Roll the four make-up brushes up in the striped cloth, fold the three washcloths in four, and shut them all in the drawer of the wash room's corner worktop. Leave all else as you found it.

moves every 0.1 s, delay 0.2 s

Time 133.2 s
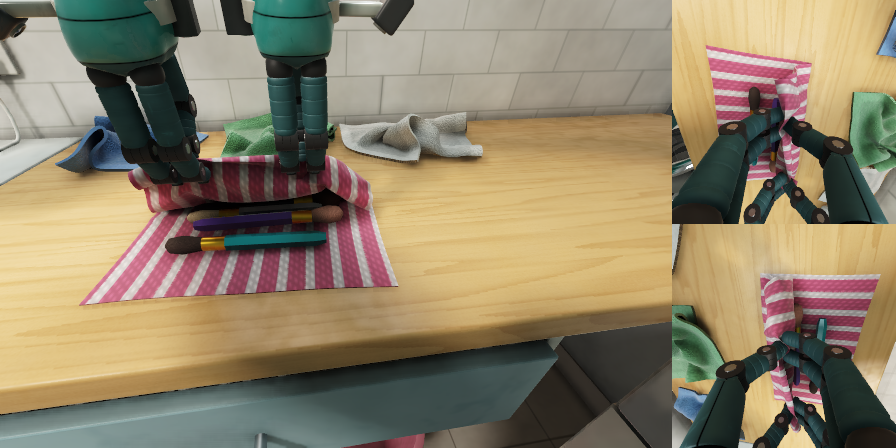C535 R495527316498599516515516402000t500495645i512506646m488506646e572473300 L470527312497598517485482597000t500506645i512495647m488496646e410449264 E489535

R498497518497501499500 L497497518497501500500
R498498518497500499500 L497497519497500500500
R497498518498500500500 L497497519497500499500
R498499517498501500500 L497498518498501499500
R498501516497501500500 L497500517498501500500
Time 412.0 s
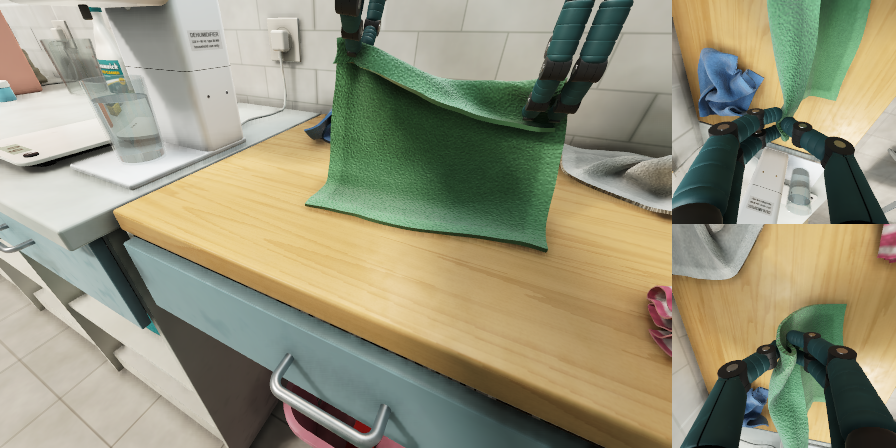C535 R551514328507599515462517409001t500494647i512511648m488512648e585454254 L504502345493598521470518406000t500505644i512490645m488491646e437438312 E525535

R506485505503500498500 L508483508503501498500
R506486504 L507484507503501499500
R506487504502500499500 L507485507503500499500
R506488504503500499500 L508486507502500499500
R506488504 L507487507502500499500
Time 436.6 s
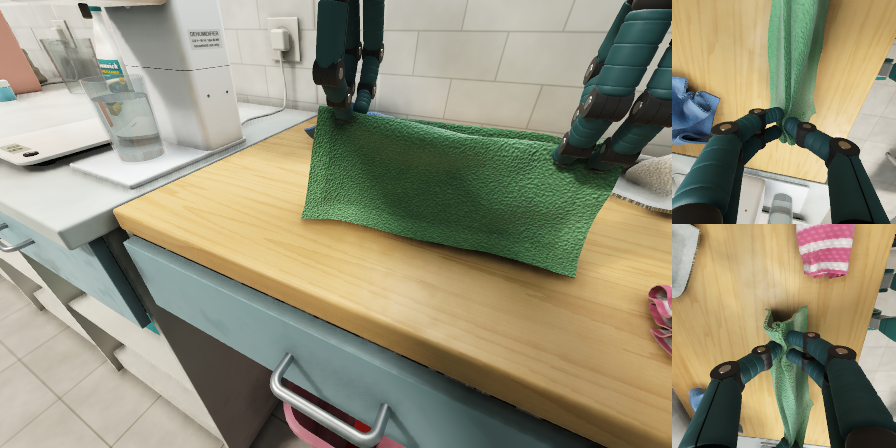C535 R547519303505599510457511411003t500489646i512510647m488509648e598455244 L503517325500599513462512408001t500509644i512491646m488491646e430443311 E525535

R506493511504500498500 L504492510504500498500
R505493511505500498500 L505492511505500498500
R506495511505500498500 L505494511505500498500
R506496511504500498500 L505495511504500498500
R504497508503500498500 L504497508503500499500
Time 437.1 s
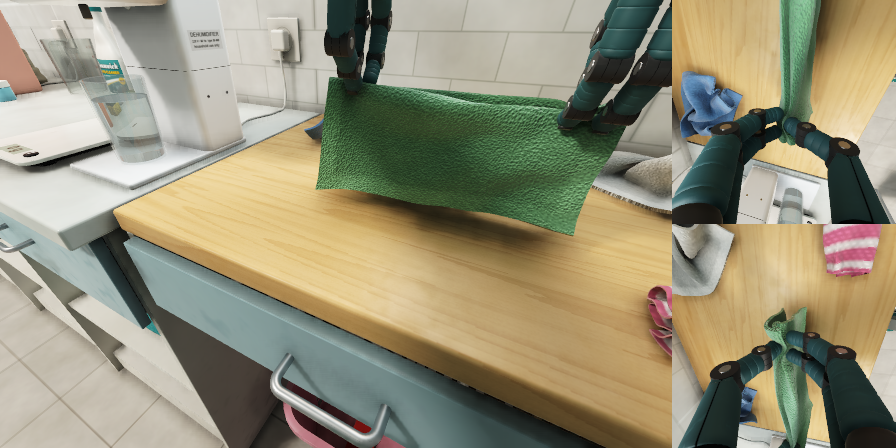C535 R550514309508598518457520412003t500489646i512510647m488509647e597452244 L505512331504598520463520409001t500509644i512491646m488491646e430441310 E525535

R502499505502500499500 L502499505502500499500
R502500503
R501500501 L500500501
hold
L500500500
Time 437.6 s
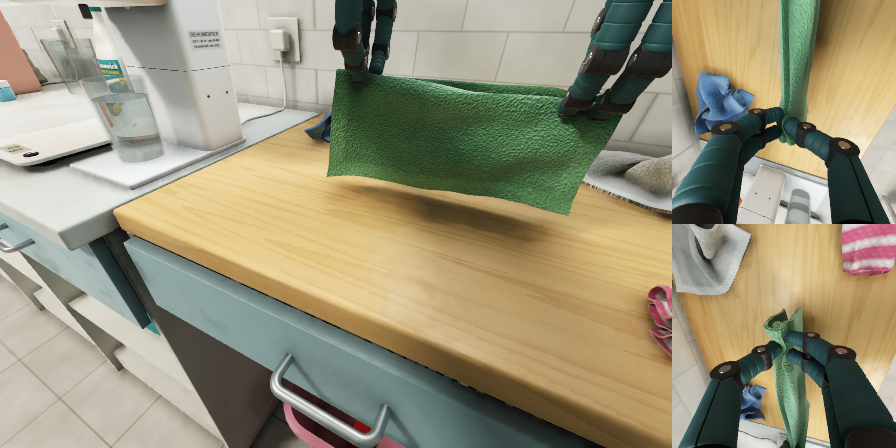C535 R552513313510597522458524413003t500489646i512510647m488509647e596451245 L507510334506597524463524410001t500509643i512491646m488491646e430441310 E525535

hold
hold
hold
hold
hold
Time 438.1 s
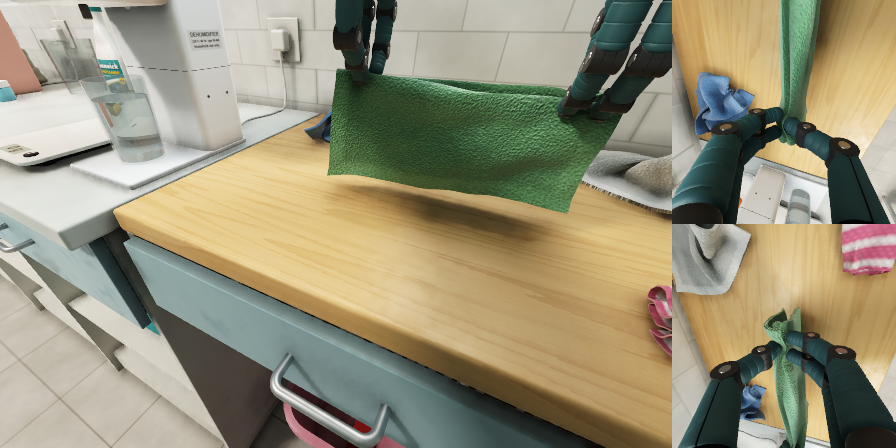C535 R551513313510597522458524413003t500489646i512510647m488509647e596451245 L507510334506597524463524410001t500509643i512491646m488491646e430441310 E525535

hold
hold
hold
hold
hold
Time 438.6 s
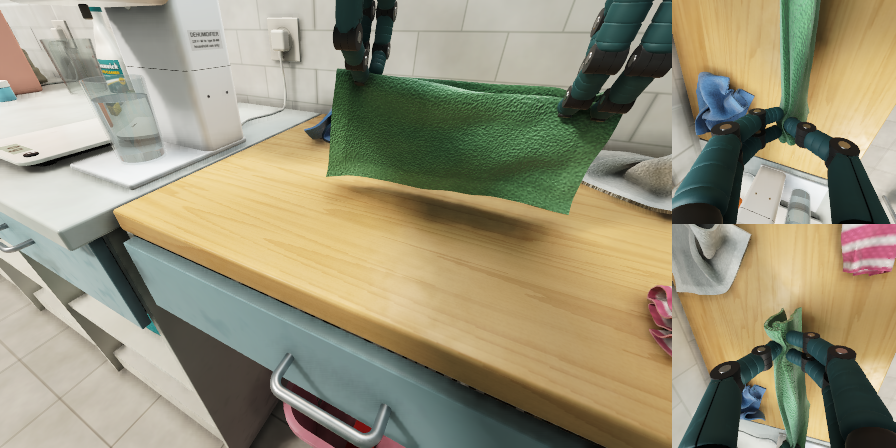C535 R551513313510597522458524413003t500489646i512510647m488509647e596451245 L507510334506597524463524410001t500509643i512491646m488491646e430441310 E525535

hold
hold
hold
hold
hold
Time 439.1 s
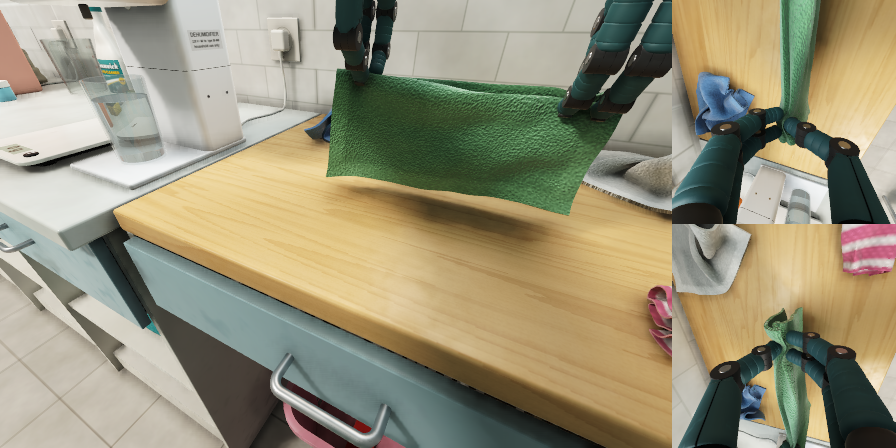C535 R551513313510597522458524413003t500489646i512510647m488509647e596451245 L507510334506597524463524410001t500509643i512491646m488491646e430441310 E525535

hold
hold
hold
R499501498501500500500 L499501499501500500500
R498502496 L498502497
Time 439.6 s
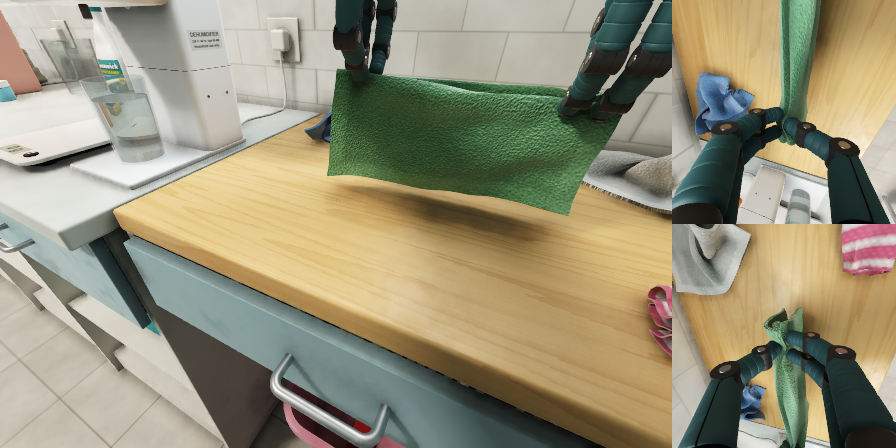C535 R551513313510597522458524413003t500489646i512510647m488509647e596451245 L507510334506597524463524410001t500509643i512491646m488491646e430441310 E525535

R497504494501500499500 L496504493501500500500
R496506491502500499500 L494506490501501499500
R494508489502500499500 L494508489502501499500
R494509488502500499500 L494508488502500499500
R494509489502500499500 L493509488502500499500
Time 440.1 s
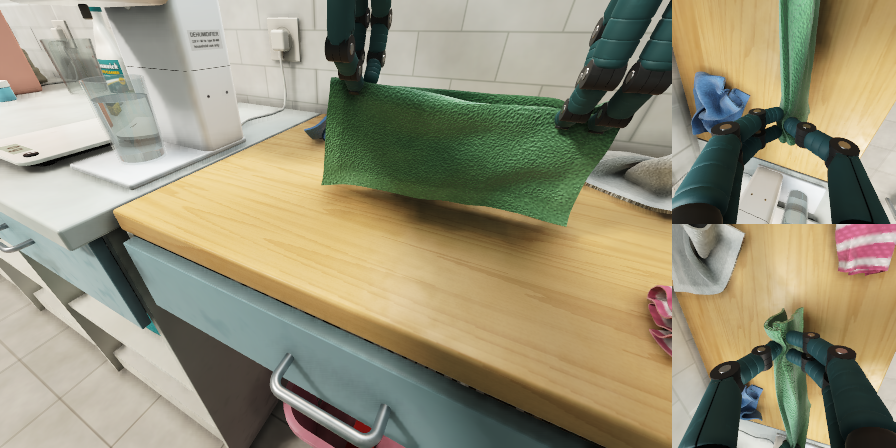C535 R550515309511596524458527413003t500489646i512510647m488509647e597452244 L505512331507596526463526411001t500509643i512491646m488491646e428441310 E525535

R494509488502500499500 L493510488502500499500e494499499
R493510488502500499500 L493511487502500499500
R493511488502500499500 L493510487502500499500
R494511488502500499500e500500499 L493511487502500499500
R494511488502500499500 L493512487503500499500
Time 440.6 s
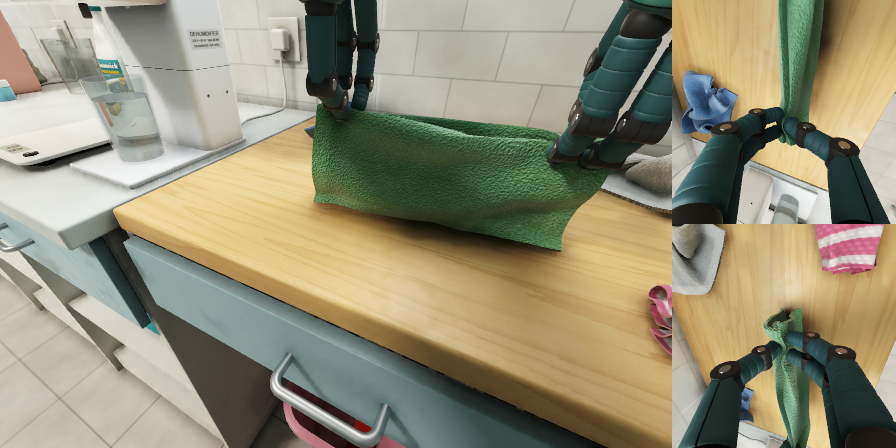C535 R546520303513595528459531414003t500489646i512510647m488509647e599453243 L501518324509595530463531412001t500509643i512491646m488491646e425441310 E525535

R494511488503500499500 L494512487503500499500
R493513487503500499500 L493514486502500499500
R494512488502501499500 L493513487502500499500
R494512488502500499500 L493512487502500499500
R494511488502500498500 L494512487502500499500
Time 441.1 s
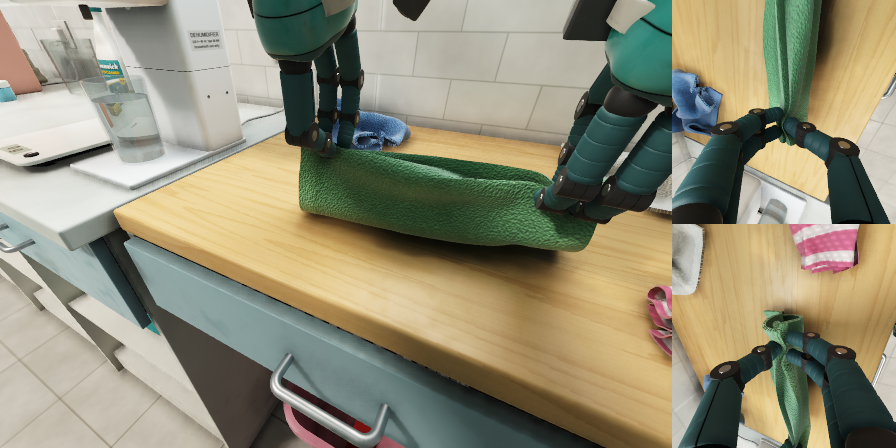C535 R541526298515593533459536416003t500489646i512510647m488509647e598454245 L496524318511593534464536414000t500509643i512491646m488491646e421443311 E525535

R494510488502500498500 L494512487502500499500
R494510488502500499500 L493511487502500499500
R494510488502500499500 L493511487502500499500
R494509488502500499500 L494511487502500500500
R494508488502500499500 L494511487502501500500
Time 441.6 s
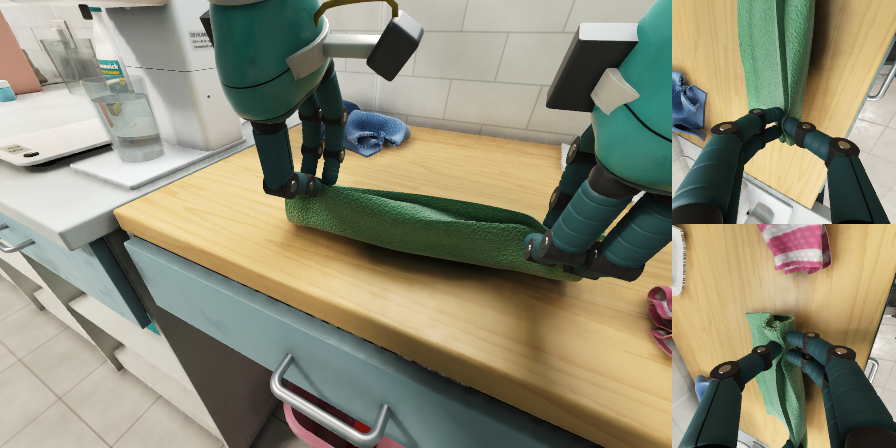C535 R540533289517592536460540418003t500489646i512510647m488509647e598459244 L494531309513592538465540415000t500508643i512491646m488491646e422448311 E525535

R494508488502500499500 L494511488502500499500
R494508488502500499500 L494510488502500499500
R494508488502500500500 L494509488502500499500e504506502
R495506490 L494508489
R496504493501500499500 L496506492501500500500
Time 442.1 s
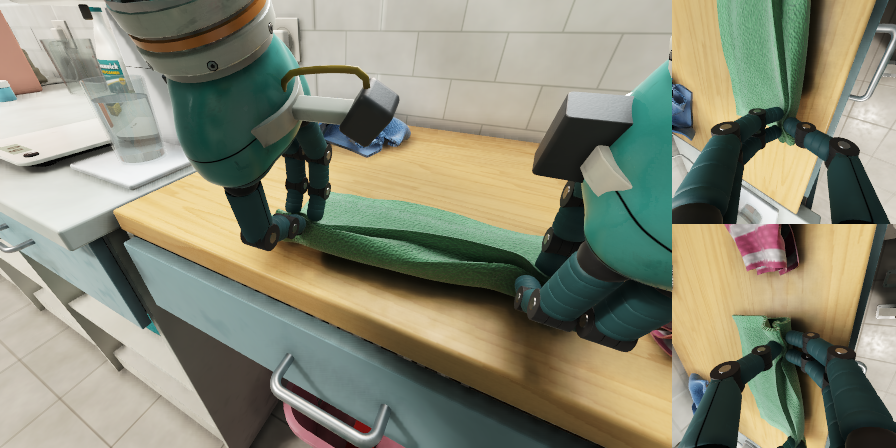C535 R536537283519590540461544419003t500489646i512510647m488509647e596463246 L491537303514590542465544417000t500508643i512491646m488491646e424453312 E525535

R497503495 L497504495
L499502498
hold
hold
hold
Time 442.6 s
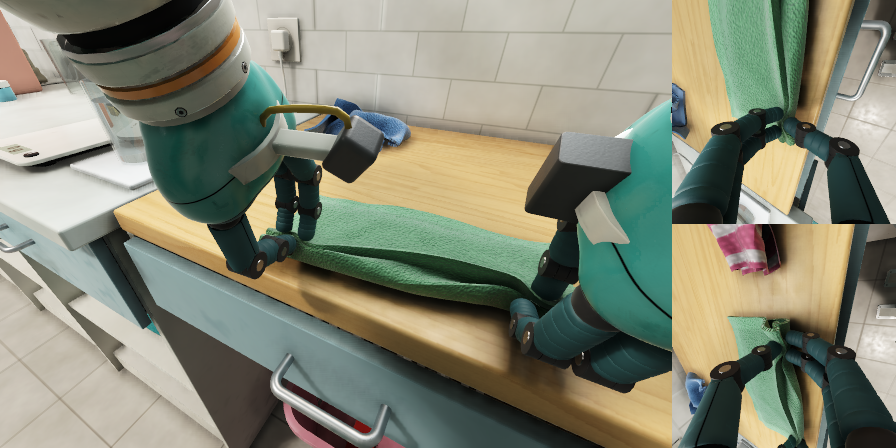C535 R535539280519589541461545420003t500489646i512510647m488509647e595465247 L489539299514589543465545418000t500508643i512491646m488491646e425455313 E525535

R500500499499500501500t500511495i500491496m500491496 L500499500499500500500t500494497i500506497m500506497
R500499498497500502500t500500498i500502498m500502498 L499498499497500501500t500505500i500496499m500496499
R499498498497500502500t500486499i500514499m500515499 L499498498497500502500t500516502i500485501m500485501
R499498499497500501500t500482500i500517500m500518500 L499499498497500502500t500520502i500482501m500482501
R499499499496500501500t500483500i500516500m500517500 L499499498496500501500t500516502i500485501
R499499498496500502500t500492500i500508500m500509500 L499498499496500501500t500508501
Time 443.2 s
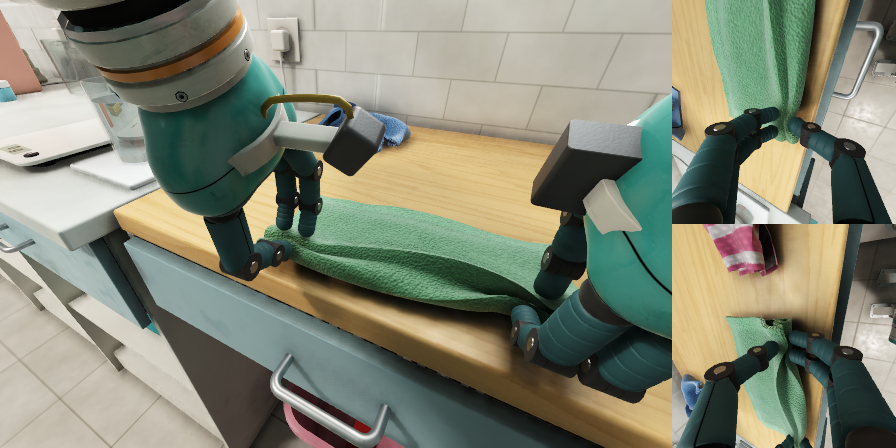C535 R535538279517591538460542418010t500486645i512514646m488513646e596464247 L489538299513591540465542416010t500514644i512487645m488486645e425454313 E525535

R499498498497500502500m500503500 L500498499497500502500
R500498499497500502500 L500498498497500502500
R500498499496500502500 L500499498496500501500
R499499498496500501500 L499499499496499501500
R499498499498500501500 L499498499
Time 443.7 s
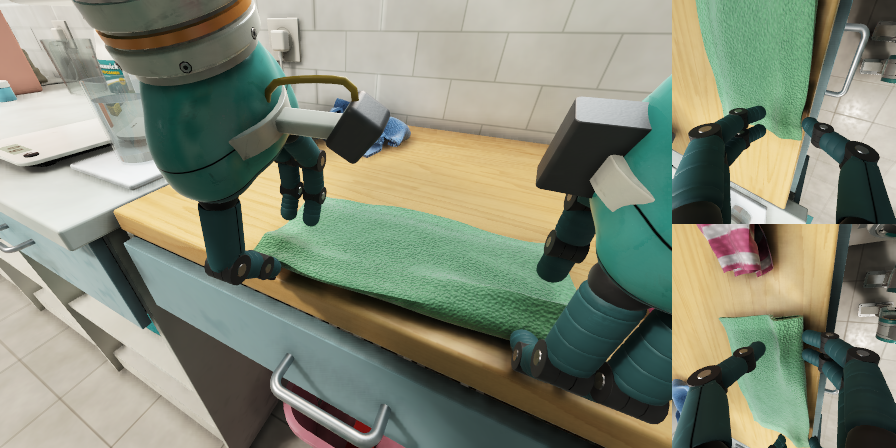C535 R534538278514594531459535416040t500471645i512528646m488528647e597463246 L489538298510594533464535414040t500529646i512472647m488472647e424452312 E525535

R500497500499500501500 L499497499499500501500
R500494500497500501500 L500494500497500502500
R500489500495500502500 L500490500496500502500
R502484501494500503500 L500486502495500503500
R504482502493500503500 L501483503493500503500
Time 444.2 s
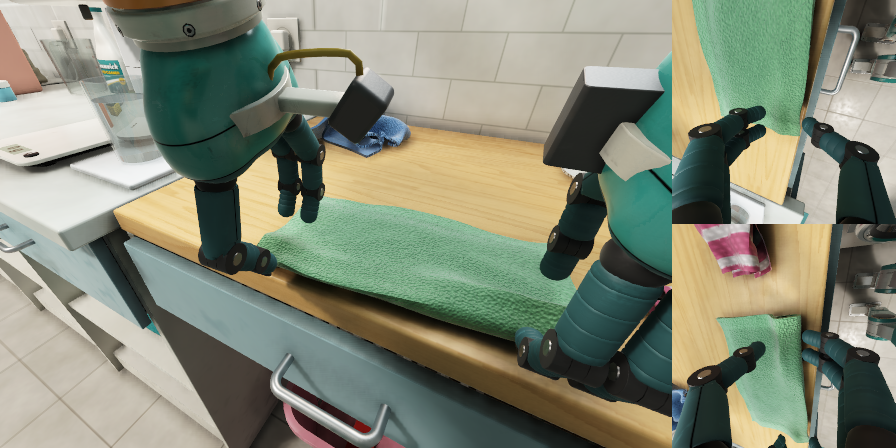C535 R532534279512596526458529414040t500471645i512528646m488528647e596461247 L487534299507596528464529411040t500529646i512472647m488472647e421449313 E525535

R507480506493500503500 L503480507493500503500
R511479510494500503500 L504479511494499503500
R515480512495500503500 L505479514495499503500
R516481512496500502500 L505480515496500502500
R514483511497500501500 L504483514497500501500e499490497
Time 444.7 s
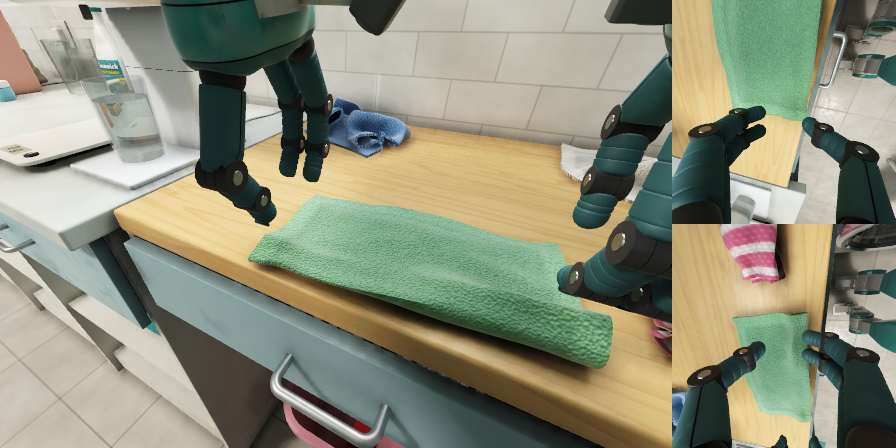C535 R538525281507599514457516411040t500471645i512528646m488528647e601456242 L489525301502599517463516409040t500529646i512472646m488472647e420444309 E525535

R511487509498500501500 L503487511497500501500
R506492506499500501500 L502492507
R503495503 L501495504
hold
R501500500
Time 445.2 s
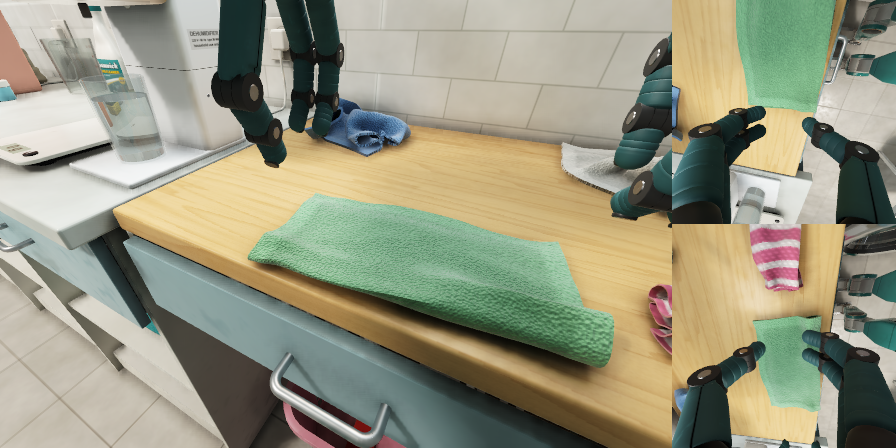C535 R543517285504599510457511411040t500471645i512528646m488528647e603452238 L491518306500599512463511408040t500529646i512472646m488472647e420439308 E525535

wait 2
E497500
E481499
E453497
E425494
E412493
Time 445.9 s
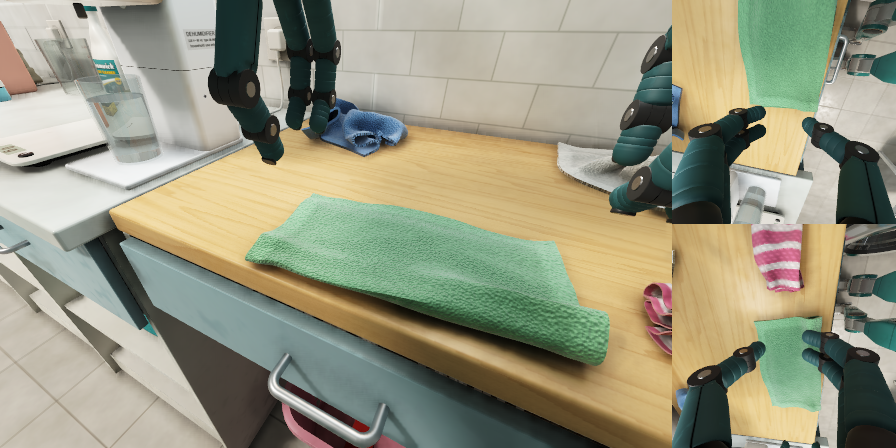C535 R542516287504599510457511410040t500471645i512528646m488528647e602451241 L489516308500599512464511408040t500529646i512472646m488472647e418438309 E524535

E422494
E450496
hold
hold
hold
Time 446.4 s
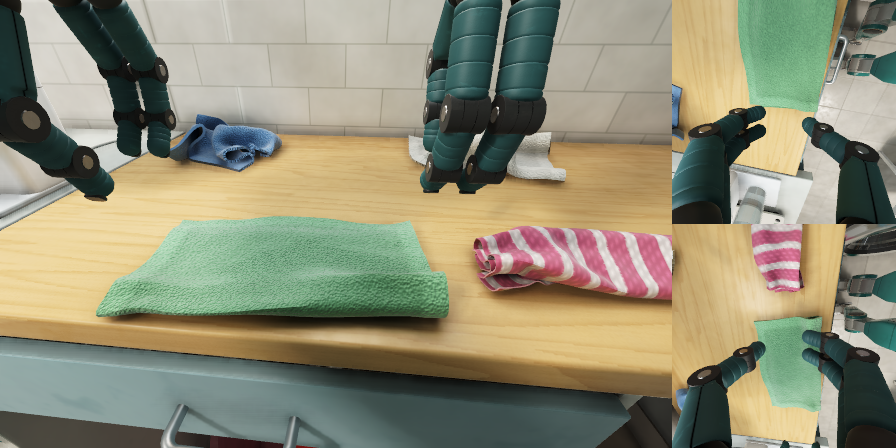C533 R521516298500599511493511401040t500471645i512528646m488528647e594451277 L464516298496599511500511401040t500529646i512472646m488472647e398438273 E502533

hold
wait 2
R501499501
R503499503499500500500 L501499501
R506497507 L502497502499500501500
R510496511499500500500 L503496503
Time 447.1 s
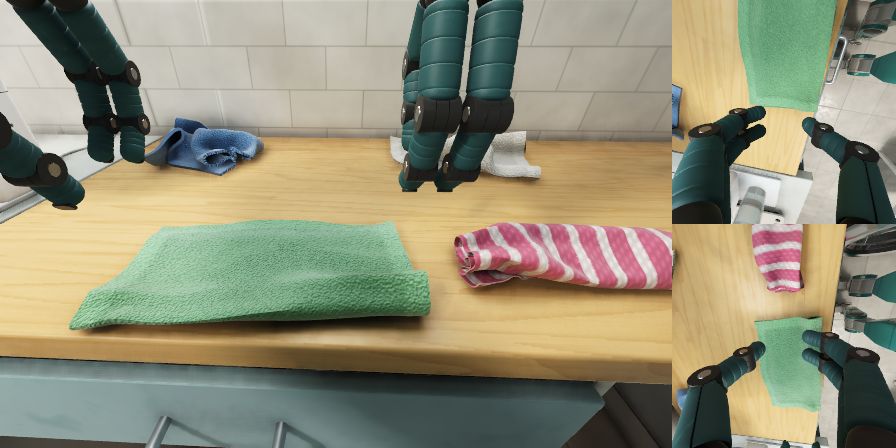C533 R517516299500599511499511401040t500471645i512528646m488528647e592451282 L461516296495599511505511401040t500529646i512472646m488472647e395438267 E500533

R515494516499500500500e508495495 L505493504499500501500
R518492519499500500500 L507491505499500502500
R519491520498500500500 L509489506499500503500
R520492521 L509488508
R519492522498500500500 L509487509499500502500
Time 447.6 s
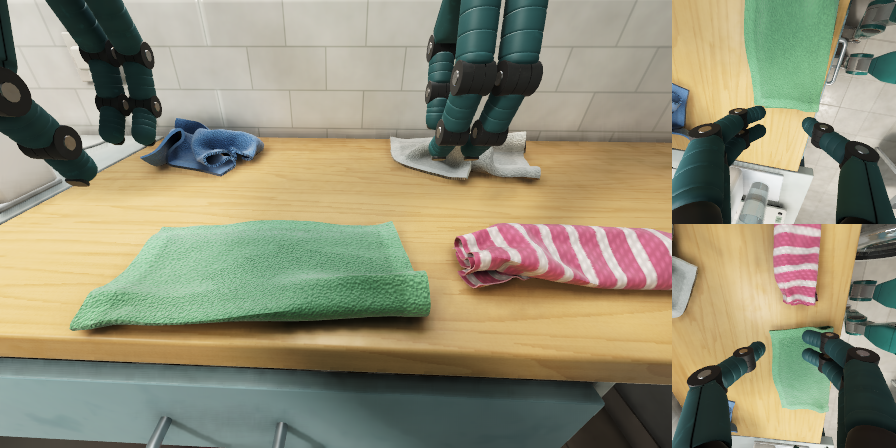C533 R523513306500600509499509400040t500471645i512528646m488528647e596450280 L463513298493599509505510401040t500529646i512472646m488472647e399437269 E500533

R519492522 L509487508499500503500
R519492521499500500500 L509488507499500503500
R518491519499500500500 L507490505
R515493516499500499500 L505493504500500501500
R512495513499500499500 L503495503500500501500
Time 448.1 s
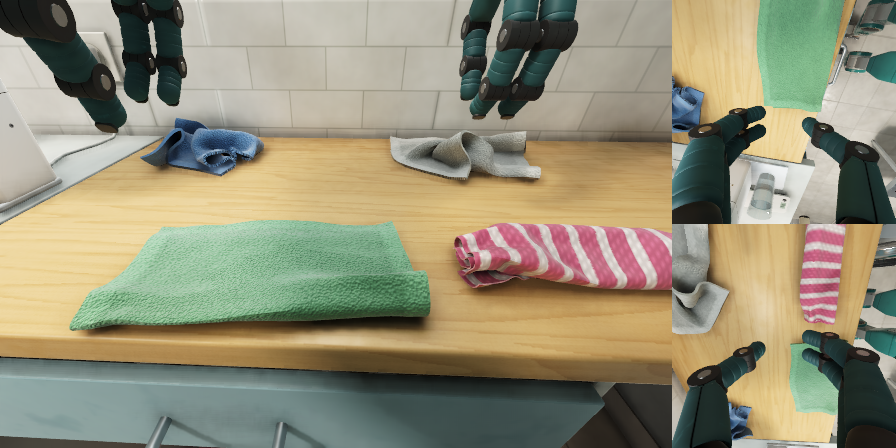C533 R535508319499600505499505400040t500471645i512528646m488528647e600450278 L468506302488599507505508400040t500529646i512472646m488472647e406434272 E500533

R507497508 L502497502
R504498504 L501499501500500501500
R501499502500500500500
L500500501
hold
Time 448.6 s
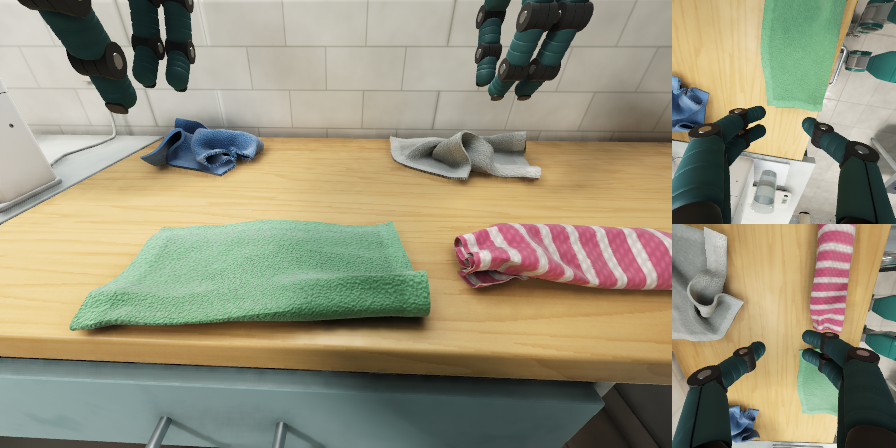C533 R540506324500600504499504400040t500471645i512528646m488528647e600449277 L470504303486599507505508400040t500529646i512472646m488472647e409433273 E500533

L500500500
B501500500
B510500500
B525500500
B539500500
B548500500
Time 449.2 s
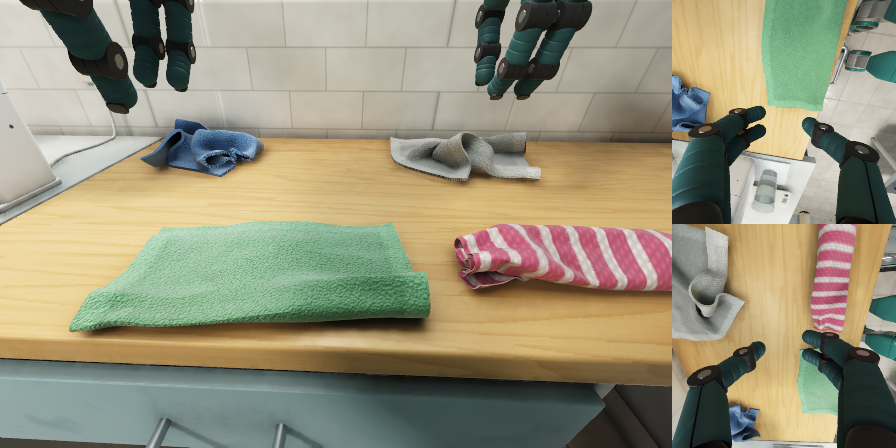C533 R539506325500600504499504400040t500471645i512528646m488528647e600449279 L470504304486599507505508400040t500529646i512472646m488472647e409433275 E500533

B548500500
B539500500
B523500500
hold
hold
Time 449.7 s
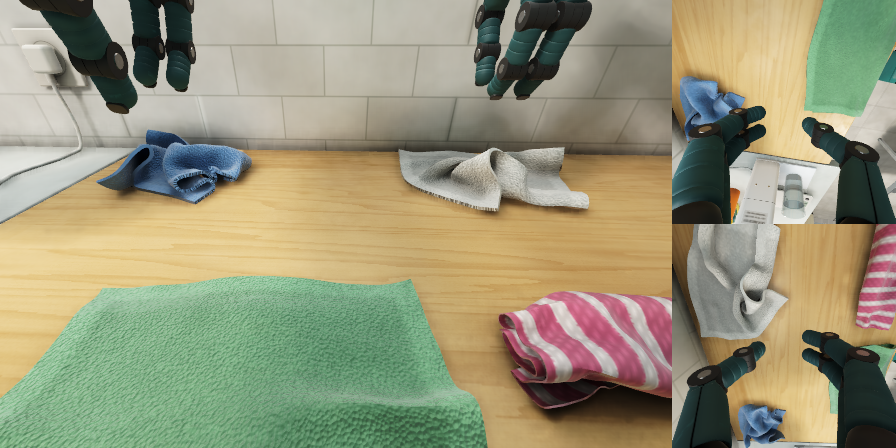C532 R536507326500600503499503400040t500471645i512528646m488528647e596450278 L466505305486599506505507400040t500529646i512472646m488472647e406434274 E500533

hold
hold
hold
hold
hold
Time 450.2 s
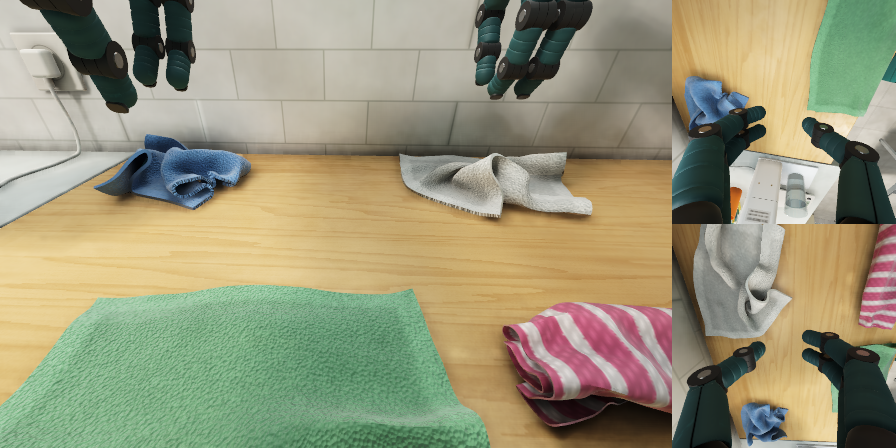C532 R536507324500600504499504400040t500471645i512528646m488528647e596450278 L466505303486599507505508400040t500529646i512472646m488472647e406434273 E500533

hold
hold
hold
R501500500 L502500501500499500500
R502500500 L505500502500498499500
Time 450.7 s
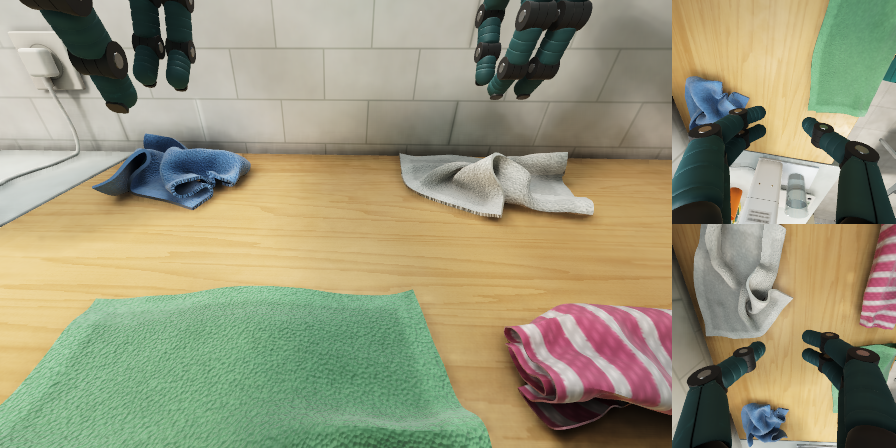C533 R536503322500600504499504400040t500471645i512528646m488528647e596446275 L466501301486599507505508400040t500529646i512472646m488472647e405430271 E500533

R504500499 L512501504500496499500
R506501499 L519502507500494498500
R511502500 L527503509501492497500
R515503500 L532504511501490497500
R518504499499500500500 L534504512501489497500
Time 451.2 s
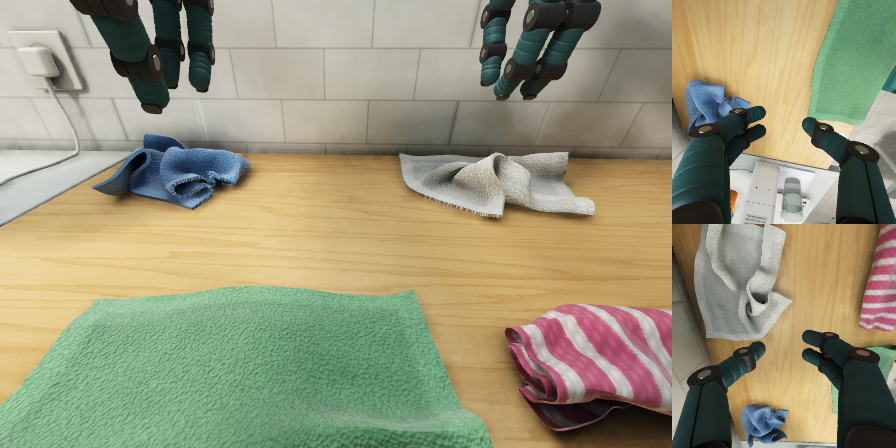C533 R538503322500600504499504400040t500471645i512528646m488528647e598446274 L471502303487599506511508401040t500529646i512472646m488472647e410431274 E500533

R519504498 L535503512501489496500
R521503498 L534503512501489496500
R522503498500499500500 L534503512501489496500e530503507
R523504498 L535504512501489496500e531503506
R523504499499500500500 L535504513501489496500
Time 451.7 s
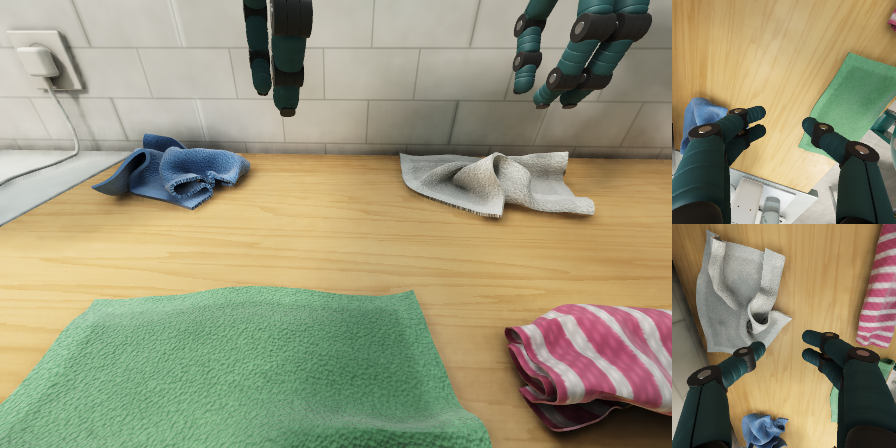C533 R547505321500600503499503400040t500471645i512528646m488528647e604448270 L489504310492600506531508405040t500529646i512472646m488472647e425434280 E500533

R523504499 L534505512501489496500
R522504498 L533505512501489497500
R523504498499499500500 L532508512501490497500
R523504498e510498489 L532511512501491497500
R523505498 L531514512501492497500
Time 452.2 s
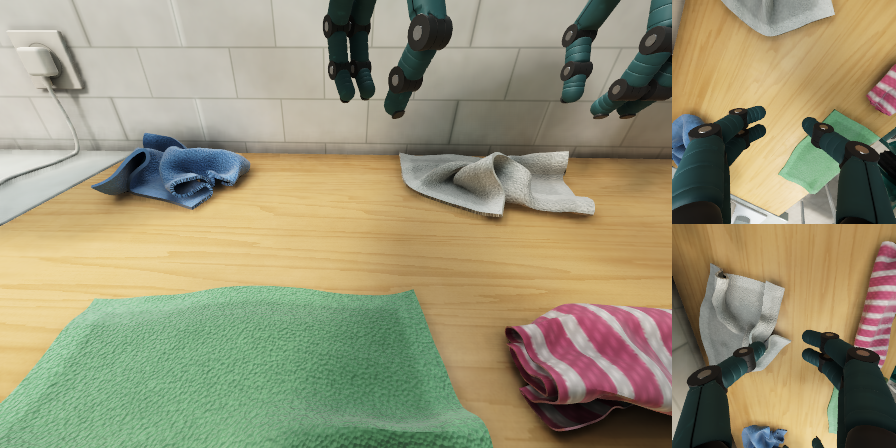C533 R560507320500600502499502400040t500471645i512528646m488528647e612449264 L509506317497600506551506414040t500529646i512472646m488472647e443437282 E500533

R523504498 L531516511501493497500
R522505498 L530520511500493497500
R521503499 L530519512501493498500
R518503499499500499500 L529518511501494498500
R515503499 L528517510501494498500
